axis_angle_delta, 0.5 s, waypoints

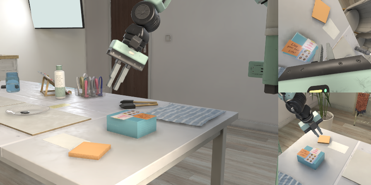R 530 326 159, 17 43 -89, 29 84 46, 12. Camera -137 757 270, 77 -61 -17, -62 -78 0

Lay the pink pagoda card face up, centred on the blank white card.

position: -3.8 -0.9 -4.9; rotation: 0.46 -0.19 -0.87 35.8
